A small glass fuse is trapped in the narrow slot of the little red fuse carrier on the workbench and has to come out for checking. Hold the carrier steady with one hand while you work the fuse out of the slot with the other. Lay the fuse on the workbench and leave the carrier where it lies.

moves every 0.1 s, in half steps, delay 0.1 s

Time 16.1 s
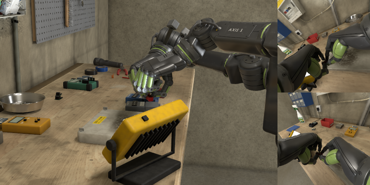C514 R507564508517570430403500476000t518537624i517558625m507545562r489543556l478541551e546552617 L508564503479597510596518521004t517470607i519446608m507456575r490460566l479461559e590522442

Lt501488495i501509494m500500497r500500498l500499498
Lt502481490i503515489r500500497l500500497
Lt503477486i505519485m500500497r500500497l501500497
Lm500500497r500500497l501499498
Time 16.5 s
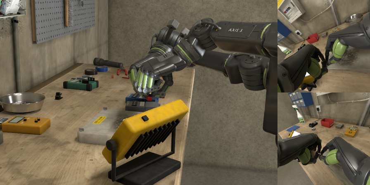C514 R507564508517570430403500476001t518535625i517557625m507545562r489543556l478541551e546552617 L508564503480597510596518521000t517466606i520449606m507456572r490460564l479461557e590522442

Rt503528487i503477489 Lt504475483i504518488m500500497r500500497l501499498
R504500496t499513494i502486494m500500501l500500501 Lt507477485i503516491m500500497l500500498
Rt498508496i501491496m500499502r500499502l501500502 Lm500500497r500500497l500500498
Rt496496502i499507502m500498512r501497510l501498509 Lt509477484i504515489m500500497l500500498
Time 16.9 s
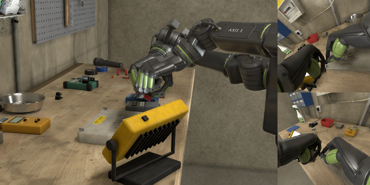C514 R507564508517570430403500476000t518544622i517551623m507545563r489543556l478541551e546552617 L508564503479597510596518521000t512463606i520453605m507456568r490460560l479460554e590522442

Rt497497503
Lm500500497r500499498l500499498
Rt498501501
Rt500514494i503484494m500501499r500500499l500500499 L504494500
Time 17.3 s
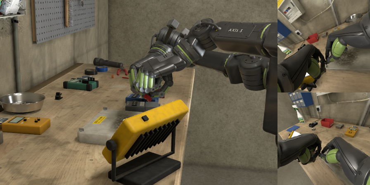C514 R507564508517570430403500476000t517543624i516558625m507543574r490540566l479539560e546552617 L508564503479597510596518521000t512463606i520453605m507456564r490459558l478459552e590522442

Rt503530483i507468483m500500497r500500497l500500497 L504492498t510477483m500499499r500499499l500499499
Rt505540472i509459472m500500497l501500497 L504492498
Rm500500497r500500497l501501497
R502498498t498497502i500499502m500500503r500500503l500500503 L502498500t511477483i504514489r500499499
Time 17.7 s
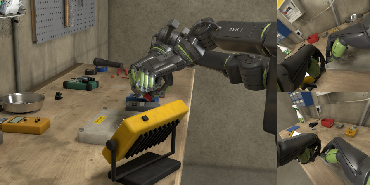C514 R507564508517570430403500476000t517547622i516555624m507543571r491540563l479539557e546552617 L508564503479597510596518521000t512463606i520453605m507455563r490459557l478458551e590522442

Rt498493502i500499501
R504498498t498493501i500497500l500499503
Rt501516493i503481492m500500499r499500499l500500499
Rt504534482i507466480m500500497r500500497l500500497
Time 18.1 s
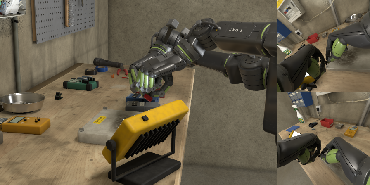C514 R507563508517570430403500476000t515542624i516554626m507543575r491540566l479539560e546552617 L508564503479597510596518521000t512463606i520453605m507455563r490458556l478458551e590522442

Rt507544471i511459468r500500498l501500498
R502498500t505534478i508466476r500500499l501500499 Lt511477482i503514490r499499500
R502498504t503509493i503488493m500500501r500500501l500500501
R500496510500502500500t503482501i500512501m500500502r500500502l500500502 L504496498504498498500
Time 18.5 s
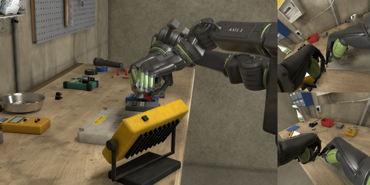C514 R507564508517570430403500476000t512547622i517553625m507543572r490540563l479539557e546552617 L508564503479597511596518521000t512463605i520453605m507455563r490457556l478458551e590522442

R500494514t502475502i498518502m500500502 L502494496508498496500
R500492512500502500500r500500502 L500492496512496492500
R498490510t499489501 L498490496516494490500t512477482
R498486508500502502500t500498501 L498490494520490488500
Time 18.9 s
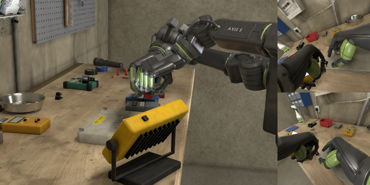C514 R507563511516570430403501478018t515524623i516570627m507543574r490540566l479539559e549550619 L508563503483597517596512525000t512463605i520453605m507455563r490457556l478458551e590523441

R498484506500504500500 L498488494522486486500
R498484502 L498486494524482487500
R496482500500502500500t500501500 L498486494524480487500
R496482498t500501500 L498484494524476489500
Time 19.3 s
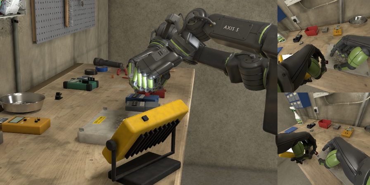C514 R506560512515570430402501480019t515523624i515571627m507543574r490540566l479539559e549550619 L507560502490594532593498536000t516463605i520451607m507455563r490457556l478458551e589525440

R498484496500502500500t500501500 L498484494522474488500t508477483i504517487e502490510
R498482496t500501500 L498484494520472490500t505480487i505519485e506478514
R498482496500502502500 L498484494518470492500t502485493i506521481e504480516
R498484494500502502500t500501500 L498486496516472494500t498494503i505519483e502488514
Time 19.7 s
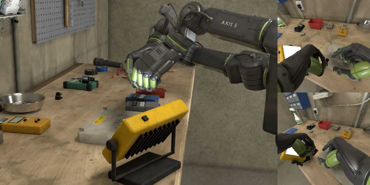C514 R504557512514570430402500481018t515524624i515571627m507543574r490540566l479539559e547551618 L506557502489589545583483553000t525447593i520453608m507455563r490457556l478458551e589523441

R498486494500502500500 L500486496514474496500t493508511i501502496m500500501r500500501l501500501
R500488494500502500500 L500488496510478496500t494499505i503513489m500500502r500501502l501501502
R500488494 L500490496506482496500t494503506i503510491m499500500r501500500l500500501
R502490496500502500500 L502492498502486498500t494506507i502509492r500499499l500500499
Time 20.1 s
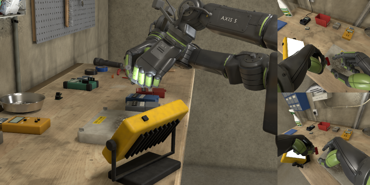C514 R503554511513570429402500482017t515525624i515571627m507543574r490540566l479539559e544553615 L505555501484585551572475565000t525444595i520454607m507455564r490458557l478459552e590521443

R502492498 L502492498502488500500m500500499
R502496498
L504498498500498500500
Lt494504507i503509492
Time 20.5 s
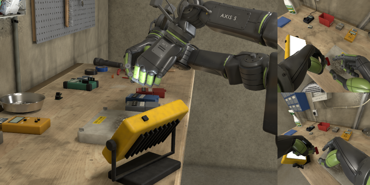C514 R503553510512570429401500483017t515525624i515571627m507543574r490540566l479539559e543554614 L504554501481584551567473569000t525445595i520454607m507455563r490457556l478459551e590520445

Li503510491
Rt500499500i499502499 Lt494504506
R504496498502498504500t500495500i499505499 Lt494503506i503511490
R502494498504496508500i500505500
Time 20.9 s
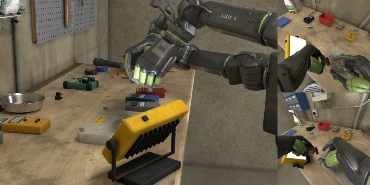C514 R503554510512570429401500483018t515525624i515572626m507543574r490540566l479539559e543554614 L504554501481584550567474570000t526445595i520454607m507455563r490457556l478459551e590520445

R502494496508492512500i500502500
R500494494512490514500 Lt494502505i503512489
R500492494514488520500
R498490494515486524500i500499499
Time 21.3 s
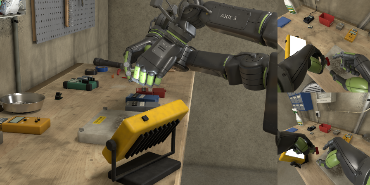C514 R503553510510575435403492477024t515521624i515575626m507543574r490540566l479539559e541555612 L504554501481584550567474570000t526444595i520454607m507455563r490457556l478459551e590520445

R500490494515486524500
R500492494515486524500i500499500
R500492494517486526500
R500492494517484526500
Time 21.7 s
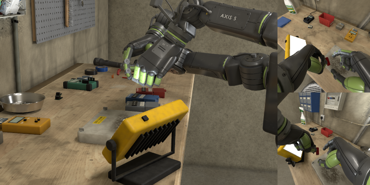C514 R501552509501584445409478464024t515520624i515574626m507543574r490540566l479539559e537557609 L504554501481584550567474570000t526444595i520454607m507455563r490457556l478459551e590520445

R500492494517484524500
R500492494517486524500
R502492494515486524500
R502494494515486524500
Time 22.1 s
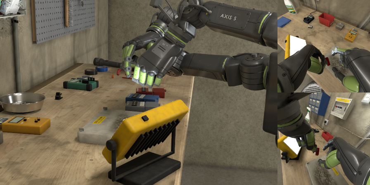C514 R500551509491589456419467451023t515520624i515574626m507543574r490540566l479539559e534558605 L504554501481584550567474570000t526444595i520454607m507455563r490457556l478459551e590520445

R502494494515486524500
R502494494516486522500
R500494496514488518500
R500494496510492516500
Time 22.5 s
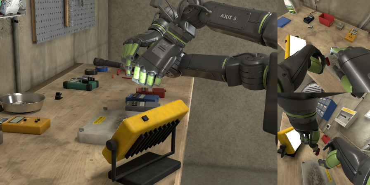C514 R500550508480591465431461439023t515520624i515574626m507543574r490540566l479539559e532558603 L504554501481584550567474570000t526444595i520454607m507455563r490457556l478459551e590520445

R502494496508494512500
R504496498506494508500
hold
hold
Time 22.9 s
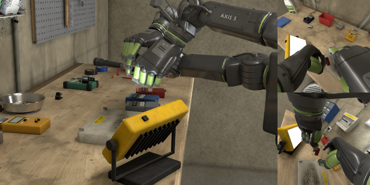C514 R499550508474591469437459434023t515520624i515574626m507543574r490540566l479539559e531558602 L504554501481584550567474569000t526444595i520454607m507455563r490457556l478459551e590520445

R502496498500500502500
hold
R504498498
R508498496
